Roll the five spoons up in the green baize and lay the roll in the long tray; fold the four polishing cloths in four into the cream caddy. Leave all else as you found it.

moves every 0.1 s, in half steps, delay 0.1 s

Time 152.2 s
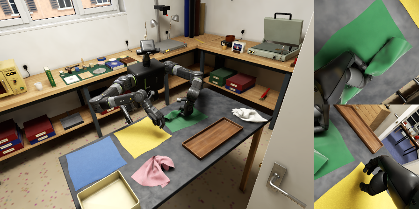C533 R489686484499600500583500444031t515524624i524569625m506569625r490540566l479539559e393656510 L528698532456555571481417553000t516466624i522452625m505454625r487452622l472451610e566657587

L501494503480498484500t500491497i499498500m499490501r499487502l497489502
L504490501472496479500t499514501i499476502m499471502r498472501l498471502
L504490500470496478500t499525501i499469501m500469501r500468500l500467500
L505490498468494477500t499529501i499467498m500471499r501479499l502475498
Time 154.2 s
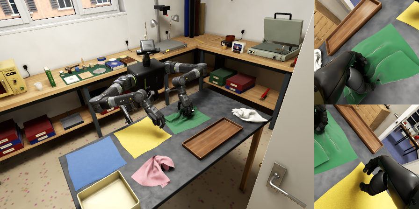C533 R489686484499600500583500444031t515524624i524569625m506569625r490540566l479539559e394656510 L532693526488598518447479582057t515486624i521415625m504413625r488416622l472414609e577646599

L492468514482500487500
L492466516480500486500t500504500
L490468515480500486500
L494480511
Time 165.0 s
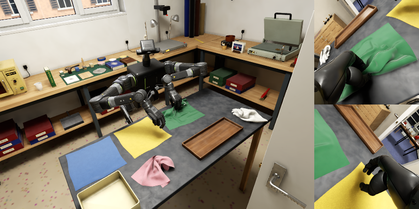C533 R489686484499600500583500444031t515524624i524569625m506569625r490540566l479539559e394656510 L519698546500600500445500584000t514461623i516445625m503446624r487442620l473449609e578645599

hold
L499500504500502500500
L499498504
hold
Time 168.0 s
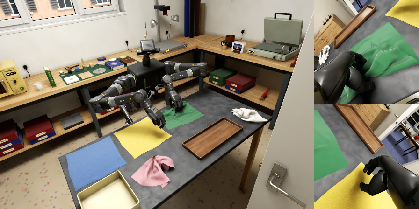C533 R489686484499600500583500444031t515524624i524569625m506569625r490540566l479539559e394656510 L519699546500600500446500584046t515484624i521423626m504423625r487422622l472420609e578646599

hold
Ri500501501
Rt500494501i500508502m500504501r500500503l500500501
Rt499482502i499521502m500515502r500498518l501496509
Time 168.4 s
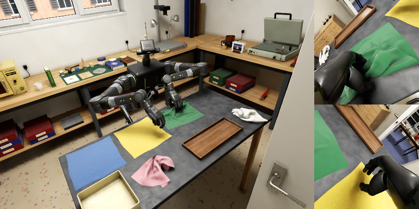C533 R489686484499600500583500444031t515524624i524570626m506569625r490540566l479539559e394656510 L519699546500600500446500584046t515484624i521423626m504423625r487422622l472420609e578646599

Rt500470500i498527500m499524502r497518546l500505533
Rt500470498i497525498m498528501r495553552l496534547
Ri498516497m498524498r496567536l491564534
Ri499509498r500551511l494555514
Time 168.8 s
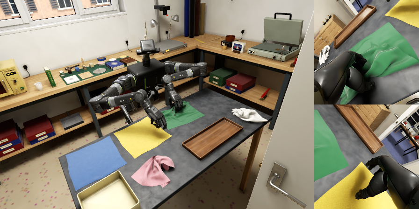C533 R489686484499600500583500444095t515491624i521602625m505600627r486583623l476567608e394656510 L519699546500600500446500584046t515484624i521423626m504423625r487422622l472420609e578646599

Rt500497499r502520499l497532497
Rr501507498l500513495
Rl500507496
Rl499505497
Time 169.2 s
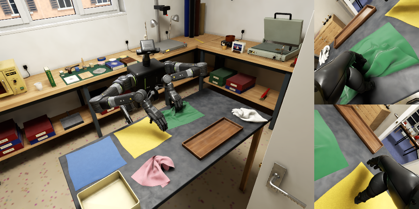C533 R489686484499600500583500444096t515488623i521606624m504606625r487605622l473601604e394656510 L519699546500600500446500584046t515484624i521423626m504423625r487422622l472420609e578646599

Rt500506501i500496501m500498500r500498500l499498501
Rt500512501i500490501m500493500r500492500l500493503 L501496503
Rt500516501i500485501m500488500r500487500l500489505 L501492503
R502498505500502500500t500513500i500488500m500488500r500487500l500488503 L501484503
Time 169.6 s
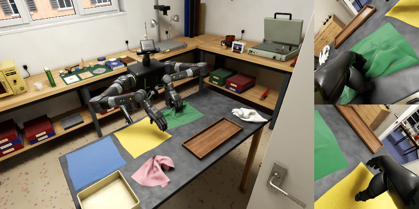C533 R489686484499600500583500444084t515499624i521595626m504600625r487599621l473593608e394656510 L519698546500600500446500584046t515484624i521423626m504423625r487422622l472420609e578646599

R504498506500506500500t500513500i500489500m500488500r500487500l499487501 L499478504
R506498507500506500500t500514500i500489500m500488500r500487500l500489500 L499472502e500478504
R508496507500506500500t500515500i500488500m500488500r500487500l500490500 L501468503
R508496507500508500500i500488500m500488500r500488500l500495500 L504466501
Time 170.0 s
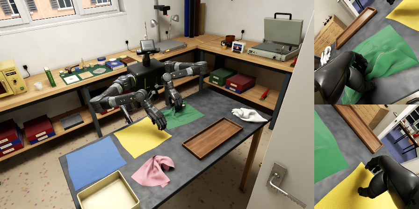C533 R490687485500600500581500442057t515513624i521583626m504587625r487584621l473579609e394656510 L519694546500600500446500584046t515484624i521423626m504422625r487422622l472420609e578644600

R508498507500508500500t500503500i500495500m500488500r500495500 L506466502
R512498509500508500500t500502500i500495500m500495500r500495500l500499500 L513470499
R515496510500510500500m500495500r500497500 L524478494500498500500
R519496511498510499500t500505499i500495499m500500499 L537484488
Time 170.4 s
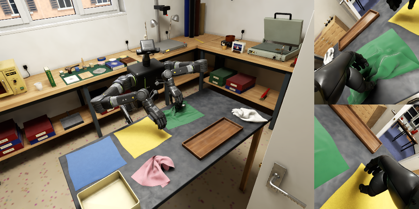C533 R492687486500600500578501437040t515520624i521574626m504575625r487575621l472575609e396655509 L520689546500600500446500584046t515484624i521423626m504422625r487422622l472420609e578640601

R520496514498510499500t500499500i500499500m500499500r500499500 L546488485498496499500
R522498515500510500500t500506499i500496499m500498499r500499500 L553490484
R523498517500510500500t501515497i500492499m500495500 L556492483500496500500
R524498515500512500500t500499500i500501500m500501500 L556494483
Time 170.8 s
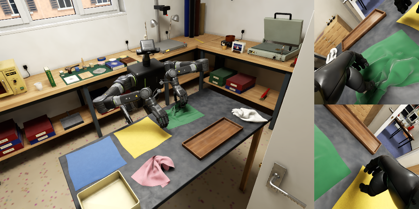C533 R497687488500600500573500431029t515526623i521569625m504572625r487573621l473575609e402655507 L531686542500600500444500583046t515484624i521423626m504422625r487422622l472420609e582641607

R524496515500512500500t500495501m500500501 L553494484500496500500
R524498515500512500500 L554494482
R525498518500510500500 L554496482e513502522
R527502519499512502500 L555500480498498499500
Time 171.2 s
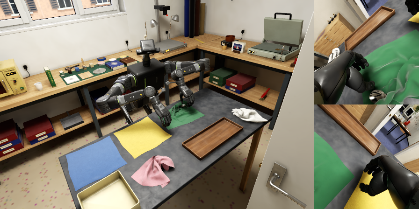C533 R501687490500600500567500426035t515522624i521572625m504572625r487573621l473575609e406654506 L540686538500600500442500582046t515484624i521423626m504422625r487422622l472420609e585642611

R529504519499514502500 L553502477
R531504520498516499500e543492495 L552506477
R531506520498516499500e540490496 L550508474
R530506522500516500500e546496496 L548510473
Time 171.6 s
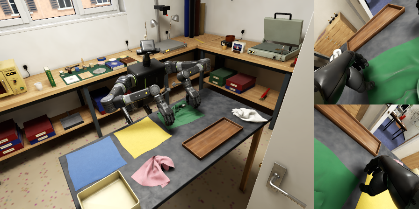C533 R508688494500600500559500419036t515522624i521572625m504572625r487573621l473575609e415653505 L552687532500600500442500581046t515484624i521423626m504422625r487422622l472420609e587644615

R530508522500516500500e548500497 L548510473
R530506522500516500500 L545510476
R527506519500514500500 L540508479
R518504515500510500500 L529506485
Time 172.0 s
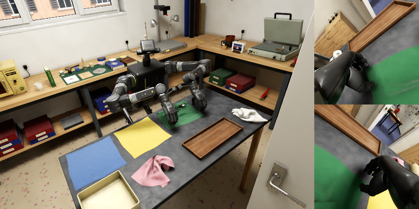C533 R514690498500600500550500413036t515522624i521572625m504572625r487573621l473575609e424653504 L561690527500600500442500581046t515484624i521423626m504422625r487422622l472420609e588646615

R512502509500506500500 L518502492
L508500497
L503498499
hold
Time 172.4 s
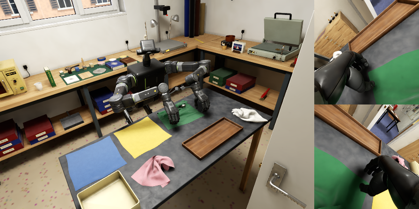C533 R515690499499600500547500412036t515522624i521572625m504572625r487573621l473575609e426653504 L564690525500600500442500581046t515484624i521423626m504422625r487422622l472420609e588647615

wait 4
L497498501
hold
hold
hold
R495500502t500503500i500497500m500497500r500497500l500497500 L497500503t500495500i500505500m500504500r500505500l500505500
R490504503t500509498m500497499 L497504503500504500500m500505500l500506500
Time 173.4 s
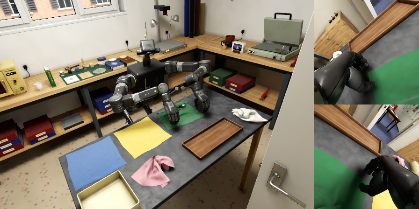C533 R515690499500600500548501412036t515522624i521572625m504572625r487573621l473575609e426653504 L563690525501600500442501581046t515484624i521423626m504423625r487422622l472420609e588647615

R480510503500502500500t500502500i500499500m500498500r500498500l500498500 L495508502500508500500t500495500i500506500m500505500r500505500l500506500
R473514503t500506499i500497500m500498500r500499500l500499500 L497514503500512500500t500495500i500505500m500505500r500505500l500504500
R470518501500502500500t501514497i500492498m500495499 L495518502500514500500t500498500i500502500m500501500
R471520502500502500500t500502500i500498500m500499500 L495522502500514500500t500489498i500506499m500503500
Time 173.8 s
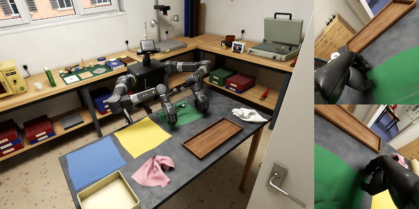C533 R511693499500600500547501412026t515528624i521569625m504569625r487570621l472572609e423654504 L563693525500600500447500585033t515478625i521430626m504429625r487429622l472427609e589648616

R480522501t500494501i500502500m500501500 L496522500t500498500i500502500m500501500
R489522502i500505501 L497522501499506502500t501490498i500506499m500504499
R495520502 L499518502t500504501i500498500m500501500
R497516501 L499516502
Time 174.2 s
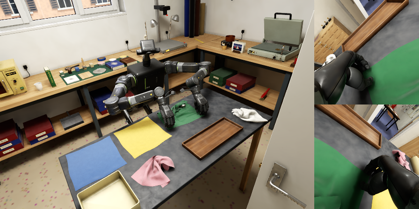C533 R508698499500600501546501411029t515525624i521569625m504569625r487570621l472572609e419657504 L562698525500600500452500588022t516470623i521435625m504432625r487430622l472428609e590652617

R499510502 L499512502e499500497
R499506502 L499508502m500499500
R499502502
hold
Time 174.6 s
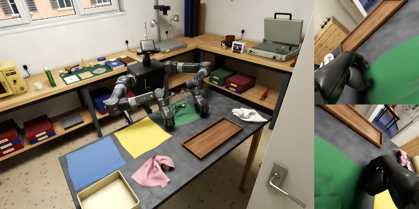C533 R508700499500600501546501411030t515525624i521569625m504569625r487570621l472572609e419659504 L562700525500600500452500588030t515476625i521431625m504431625r487430622l472428609e590652617

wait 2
R499498502
R499500502 L499500502
R499502502 L499504502
R499504502 L499504502
R499504502 L499504502
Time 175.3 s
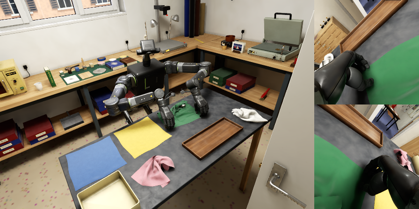C533 R508700499500600500546501411030t515525624i521569625m504569625r487570621l472572609e419659504 L562700525500600500452500588030t515476625i521431625m504431625r487430622l472428609e590652617

hold
R499504502
Ri501500501m500501501
hold
Rt500502501i500499501m500498501r500498500l500497500 Lt500497500i501501501m500502501r500503500l500503500
Rt500504500i500495500m500495500r500495500l500495500 Lt500494500i500504500m500504500r500505500l500505500
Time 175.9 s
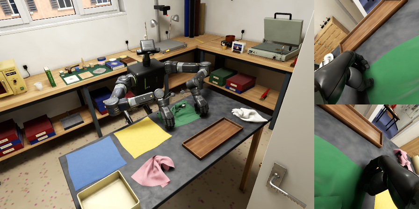C533 R508700499500600500546500411029t515525624i521569626m504568625r487569621l472572609e419659504 L562700525499600500452500588030t515476625i521431625m504431625r487431622l472429609e590652617

Rt500505500i500494500l500495500 Lm500505500r500505500l500505500
Rt500506500i500493500m500495500r500495500l500495500 Lt500495500i500506500m500505500r500505500l500505500
R499502504i500494500m500495500r500495500l500495500 Lt500495500m500505500r500505500l500505500
Rt500504500i500494500m500495500l500495500 Lt500495500i500504500m500505500r500505500l500505500
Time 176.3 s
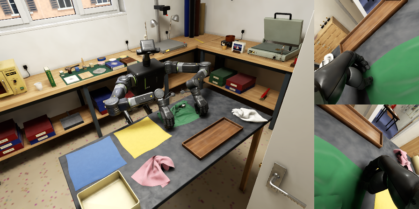C533 R508700499500600500546500411019t515529625i521563626m504563625r487564621l472566609e419659504 L562700525499600500452500588020t515471625i521436625m504436625r487437622l472434609e590652617

R499504502t500505500i500494500m500495500r500495500l500494500 Lt500495500i500506500m500505500r500505500l500505500
Rt500505500i500494500m500495500r500495500l500494500 Lt500494500m500505500r500505500l500505500
Rt500505500i500494500m500495500r500495500l500494500 Lt500494500i500505500m500505500r500505500l500505500
Rt500506500i500494500m500495500r500495500l501494500 Lt500494500i500506500m500505500r500505500l500505500
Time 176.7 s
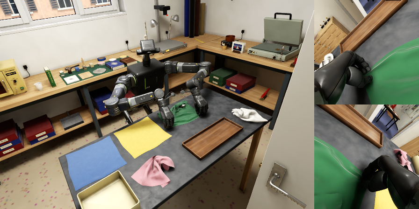C533 R508700499500600500546500411006t515535625i521554626m504556625r487557621l472558609e419659504 L562700525499600499452500588007t515465625i521443626m504443625r487444622l472441609e590652617

Rt500506500i500494499m500495500r500495500l501494500 Lt500493499i500506500m500505500r500505500l500505500
Rt500507500i500494499m500495500r500495500l500494500 Lt500493499i500506500m500505500r500506500l500505500
Rt500508499m500495499r500495500l500495500 L499504502t500493500i500507499m500505500r500506500l500505500
R497504501t500504499m500494500r500495500 Lt500493499i500507498m500506499r500505500l500505500
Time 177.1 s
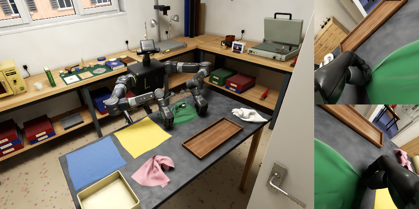C533 R508700499500600500546500411000t515537626i521551626m504552626r487552622l472551610e419659504 L562700525500600499452500588000t515461625i521447626m504448626r487449622l472447609e590652617

R497504501t501518494i499491497m500496498r500495500 Lt501492497m500502499
R497502501t503532486i498485493m500492495 Lt502478491i499512495m501506497
Rt505542479i497480490m501490494 Lt504467483i498517492m501509495
Rm501490494 Lt505464481i497519491m501510495
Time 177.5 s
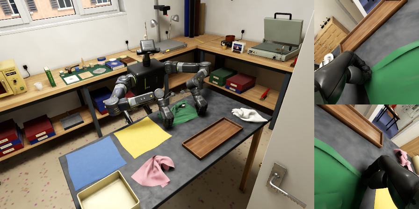C533 R508700499500600501546501411000t515539625i522549625m504550625r487547622l472549610e419659504 L562700525500600499452500588000t515458625i522451625m504450625r487453622l472451609e590652617

R499502502t504536481
R497504501
L501504503
hold
hold
hold
L501506503
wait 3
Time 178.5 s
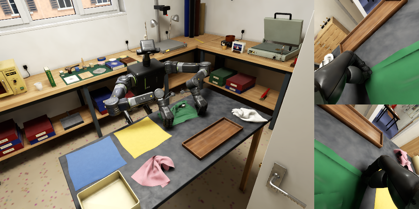C533 R508700499500600500546500411000t515542625i522548625m504551626r487547622l472549610e419659504 L562700525500600499452500588000t513455624i522452625m503450625r487453622l472451609e590652617

R498506499 L501504503
hold
R497504501
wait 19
R498502499 L501502503
R500500500 L502500501503498499500
R500496500 L502496501
R503492499497498501500 L503494499
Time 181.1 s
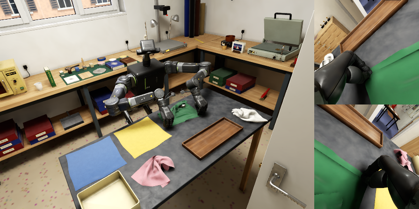C533 R508700499500600501546501411000t515543625i522548625m504551626r487547622l472549610e419659504 L562700525500600500451500587000t513455624i522452625m503449626r487453622l472451609e589652617

R503490497 L505490498
R507488494 L508488497i497519491m502511494
R510488491 L509488493
R513488488 L513488488
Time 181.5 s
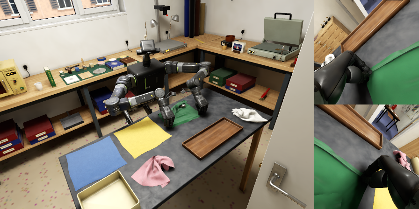C533 R509698498499600499547500412000t514544624i522548625m504552626r487547622l472549610e420658504 L563698524500600501451500587000t513452623i521453625m505449626r487453622l472451609e589651616

R516490485 L516488487
R516490485 L516486485
R516488485 L516486487
R512486490497498497500 L512484490497498497500
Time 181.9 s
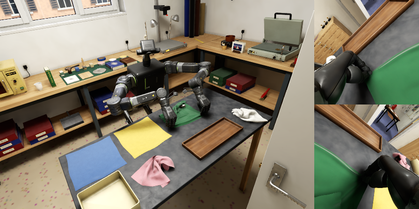C533 R512697495499600500547500412000t514544624i522548625m504552626r487547622l472549610e422658504 L566696521500600501451499587000t513452623i521453624m506448627r487453622l472451609e589651615

R509484493495498496500 L508482495
R504482500493498495500 L502478501493498495500
R500480504493498497500 L500476506493498495500
R497482507493496497500 L497476507491498495500
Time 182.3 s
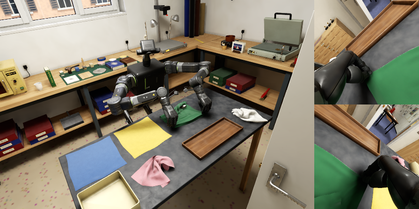C533 R514694493502600497548496412000t514545624i522548625m504552626r487547622l472549610e423657504 L568693520502600498450503587000t513452623i521453624m506448627r487453622l472451609e588650615

R498484506493496495500 L497478507493498497500
R499488504495498496500 L498484506494500498500
R499492504 L498490506
L499494504
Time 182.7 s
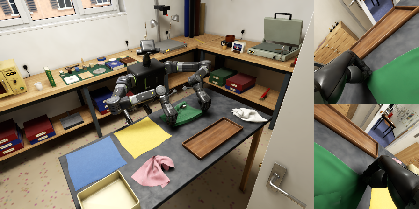C533 R514691494504600493549492413000t514545624i522548625m504553626r487547622l472549610e422656504 L568689521505600493450508586000t513452623i521453624m506448627r487453622l472451609e589648616

hold
hold
hold
hold
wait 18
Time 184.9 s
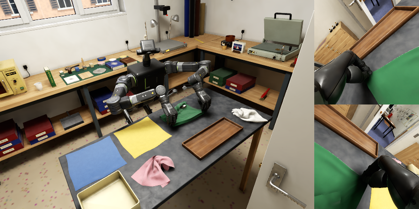C533 R514691494504600493549492413000t514545624i522548625m504553626r487547622l472549610e422656504 L568689521504600493450508586000t513452623i521453624m506448627r487453622l472451609e589648617

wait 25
R499494504 L498494506
R495492507500498500500 L494490511500498500500
R493488512 L489482517e502488507
R490484515 L485478524e501482509
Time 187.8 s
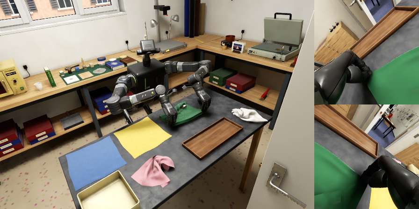C533 R514691495504600493550492414000t514545624i522548625m504553626r487547622l472549610e422656504 L567688522504600493449508586000t513452623i521453625m506448627r487453622l472451609e589648617

R489480519501498503500 L482472532502498501500
R487476523 L480468535
R486476525502496501500 L478466536504498501500
R486476525502496501500 L478466536504498501500
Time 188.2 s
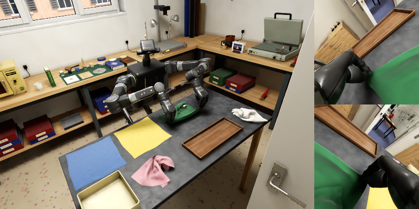C533 R511686499503600494551493415000t514545624i522548625m504553626r487547622l472549610e420654504 L563682529504600495448507585000t513452623i521453625m506448627r487453622l472451609e590644620

R486478525504496501500e491482501 L475466538504496501500
R486480525e497484501 L475470538
R484482526503498503500e496488500 L476476540503496503500
R482486530501496503500e491492501 L476478542
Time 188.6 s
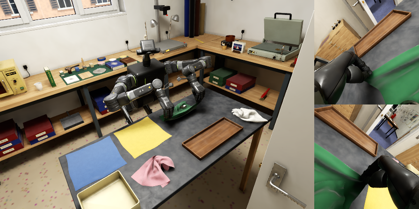C533 R509683503503600495553495415000t514545624i522548625m504553626r487547622l472549610e419651504 L559677535504600496446505584000t513452623i521453625m506448627r487453622l472451609e590641622

R482486530502494501500e490492503 L473480543504496501500
R482488532502494501500 L470482544504496501500
R482490532504494501500 L472486545504496501500
R482492532503496503500 L475488544503496503500
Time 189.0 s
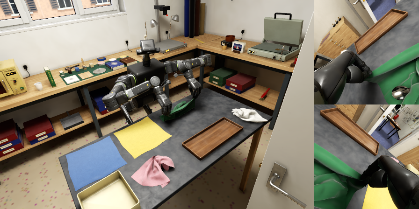C533 R505681509502600497556496417000t514545624i522548625m504553626r487547622l472549610e417650505 L554674544502600498444503583000t513452623i521453624m506448627r487453622l472451609e590638624

R484492530501496503500 L476490542503496503500
R484496530502496501500 L474494541e497486507
R483502528502496501500 L474502540504498501500
R484508526502496501500 L476510536504498501500
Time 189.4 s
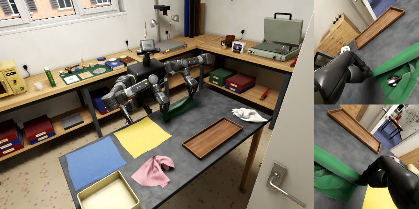C533 R502680515501600498558498419000t514545624i522548625m504553626r487547622l472549610e416649505 L549673552501600500442501582000t513452623i521453624m506448627r487453622l472451609e591636627

R486510525 L479516533504498501500
R486512525501498503500 L479520533
R486514525501498503500 L479522533503500503500
R486514525 L480520531503500503500
